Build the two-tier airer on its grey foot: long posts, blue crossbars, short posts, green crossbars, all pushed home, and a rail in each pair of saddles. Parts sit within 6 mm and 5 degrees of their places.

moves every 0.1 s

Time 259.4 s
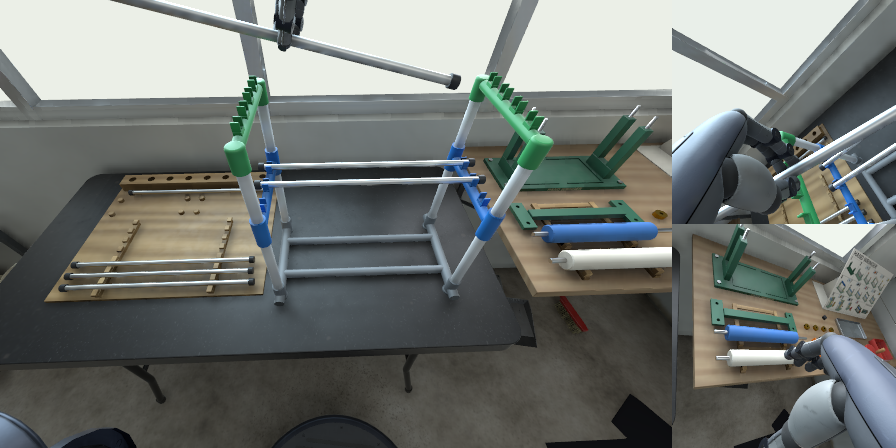C548 R618568302500600500556500583096t515488623i521606624m504606625r487607622l472604602e639553217 L486525343479598499505500400006t515464624i524443626m507442625r490457556l478458551e422497296 E506549

L546524490e538498510
L534530493500500501500
L519532496
L508530499
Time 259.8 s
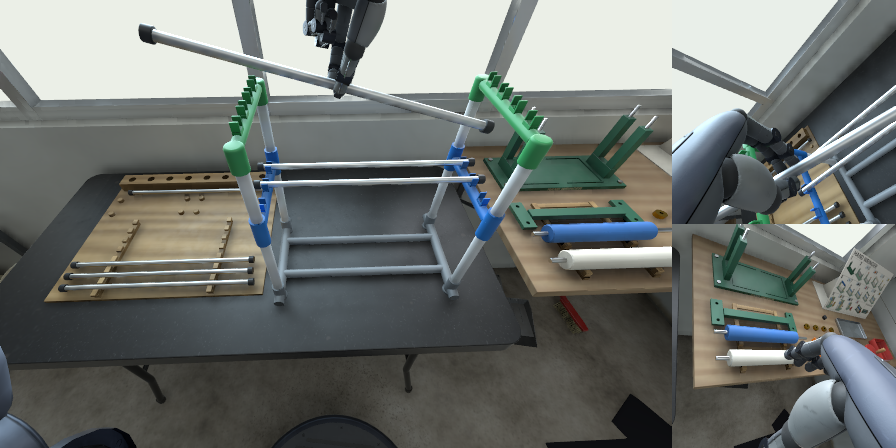C548 R618568302500600500556500583096t515488623i521606624m504606625r487607622l472604602e639553217 L502539339476597499505500400006t515464624i524443626m507442625r490457556l478458551e435498300 E506549

L502524500500501500500
L500517500
L500509499500500500500
L500503499
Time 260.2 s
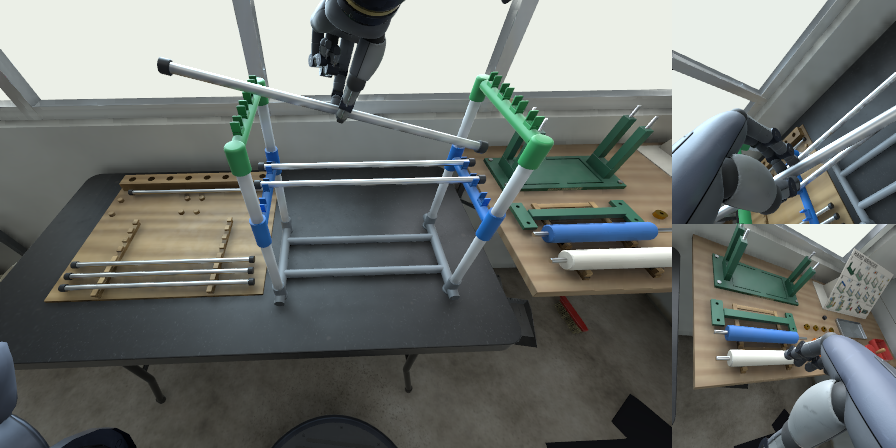C548 R618568302500600500556500583096t515488623i521606624m504606625r487607622l472604602e639553217 L503546339476597499504500400006t515464624i524443626m507442625r490457556l478458551e435501303 E506549

hold
hold
L507501501500499500500
L517504502500498499500
L527507502500498499500e526499502
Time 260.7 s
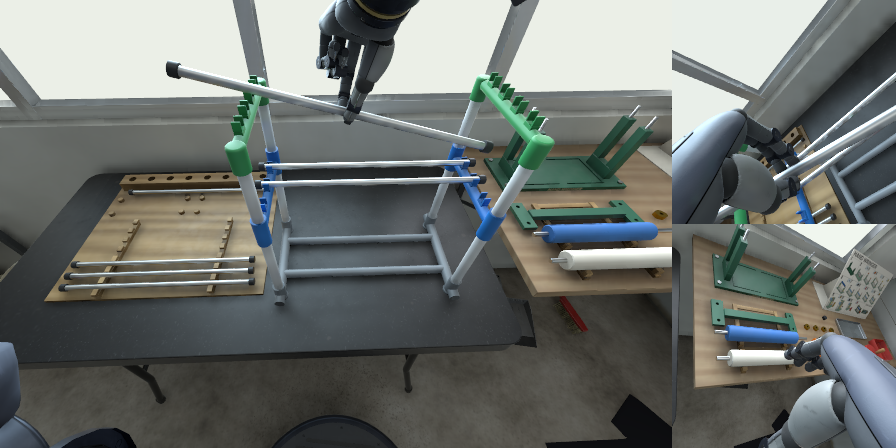C548 R618568302500600500556500583096t515488623i521606624m504606625r487607622l472604602e640553217 L506546340477597499505500400006t515464624i524443626m507442625r490457556l478458551e439501304 E506549

L533508502501498499500
L539509502
L543512502
L542518501500500498500
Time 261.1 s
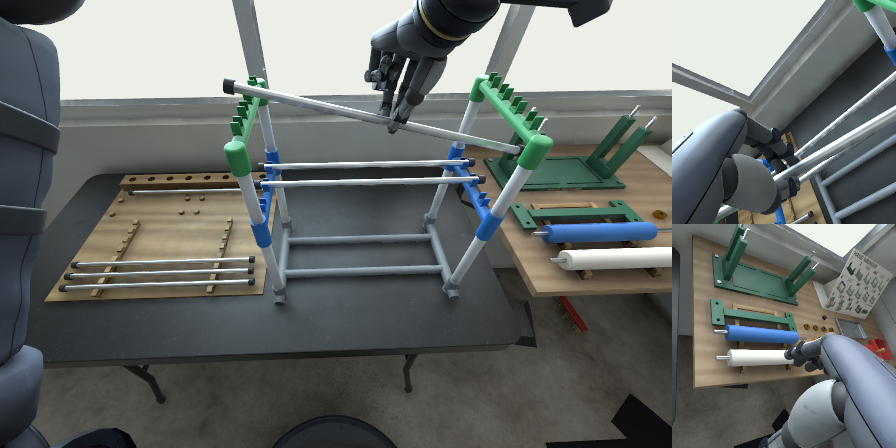C548 R618568302500600500556500583096t515488623i521606624m504606625r487607622l472604602e639553217 L520550341477597499507501400006t515464624i524443626m507442625r490457556l478458551e455503305 E506549

L536525501500500495500e527523511
L519535501501500490500
L501544501501500486500
L487543500501500486500
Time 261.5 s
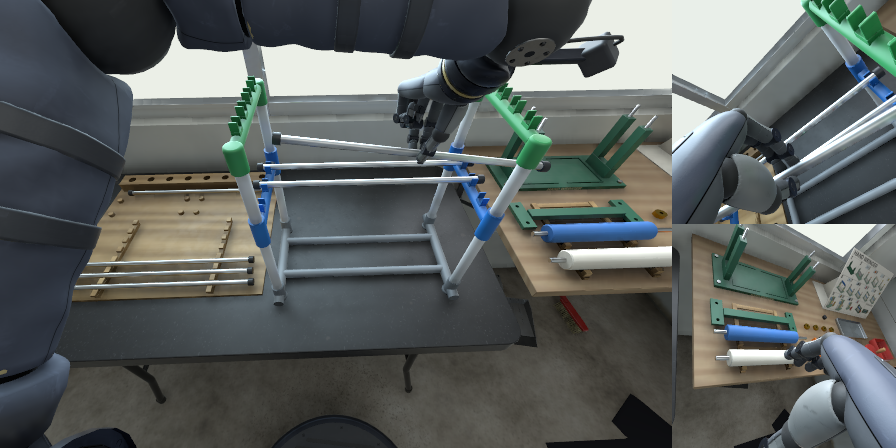C548 R618568302500600500556501583096t515488623i521606624m504606625r487607622l472604602e639553217 L532566341490600500508500400006t515464624i524443626m507442625r490457556l478458551e457513311 E506549

L480536499500500489500
L475523498500500493500
L472513498e468503502
L475510498
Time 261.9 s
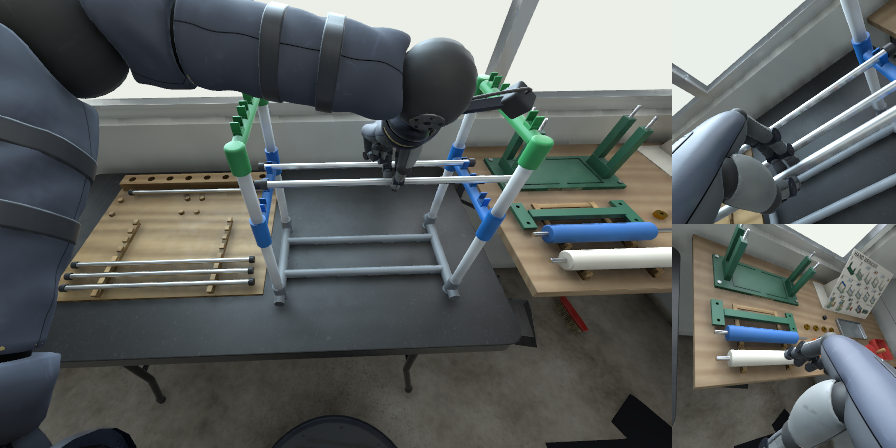C548 R618568302500600500556500583096t515488623i521606624m504606625r487607622l472604602e639553216 L525577341502600500508500400006t515464624i524443626m507442625r490457556l478458551e443518315 E506549

L481510499
L490510500
L496510500
hold
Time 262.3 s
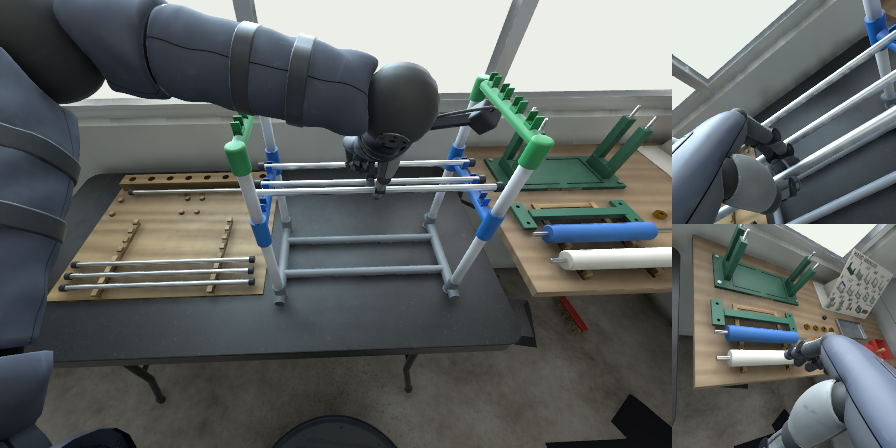C548 R618568302500600500556500583096t515488623i521606624m504606625r487607622l472604602e639553216 L518582340502600500508500400006t515464624i524443626m507442625r490457556l478458551e439520315 E506549

L500501500
Lt504482493
hold
L500500500
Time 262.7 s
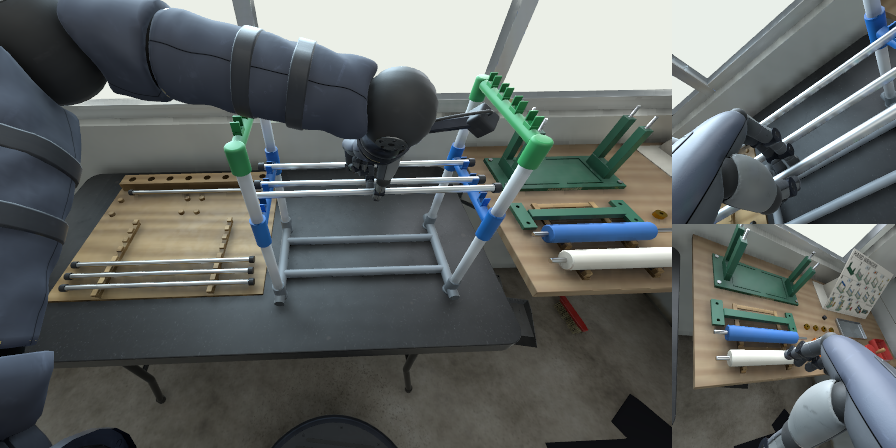C548 R618568302500600500556500583096t515488623i521606624m504606625r487607622l472604602e639553217 L518582340501600500508500400006t516464624i524443626m507442625r490457556l478458551e439520315 E506549

L500503500i497511496
L500505500500501499500
L500507500
L499508500
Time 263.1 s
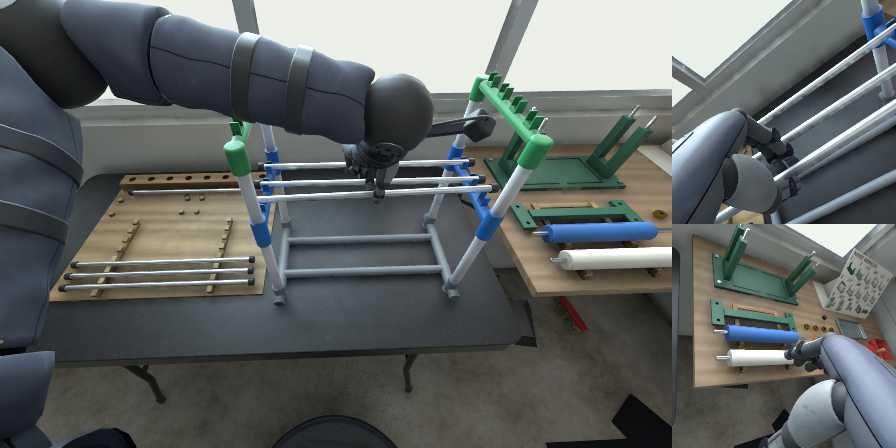C548 R618568302500600500556500583096t515488623i521606624m504606625r487607622l472604602e639553217 L518584340502600500507500400006t516464624i524443626m507443625r490457556l478458551e438521316 E506549

L500508500
L500509499
L500511500t502482494m499507497
L500511501
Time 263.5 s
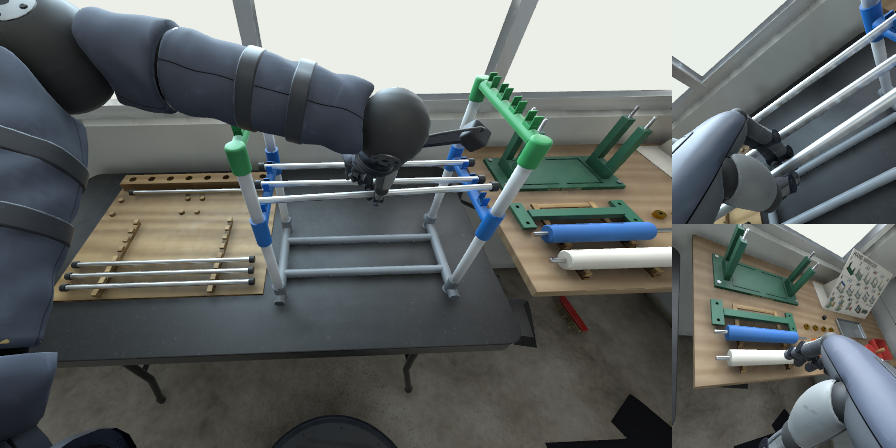C548 R618568302500600500556500583096t515488623i521606624m504606625r487607622l472604602e639553217 L518587340502600500507500400000t517460623i523446625m507445624r490457556l478458551e439523317 E506549

Lt500490496i499506498m499503499
Lt500490496m500503499
Li499507497
Lm500503499
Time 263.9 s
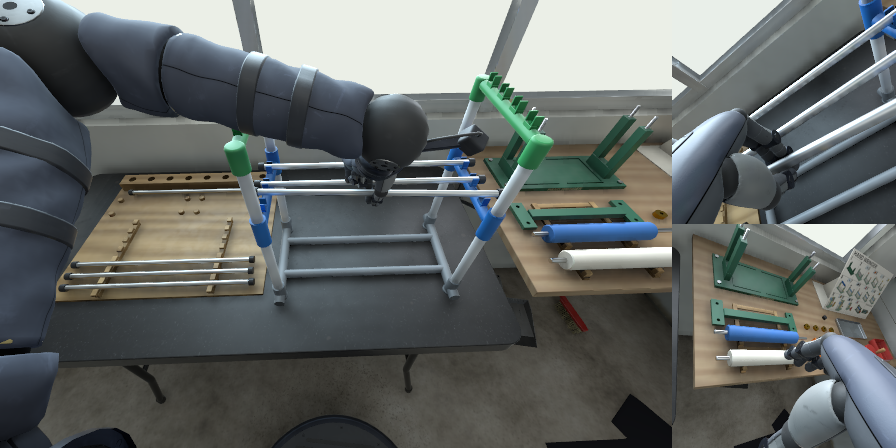C548 R618568302500600500556500583096t515488623i521606624m504606625r487607622l472604602e639553217 L518588340502600500507500400000t516455622i523447625m506449622r490457556l478458551e439524317 E506549

Lt500492497i499506498
Lt500497499i499502500m500501500
Lt500501500i500499500m500499500
Lt500502500i500498500m500497500
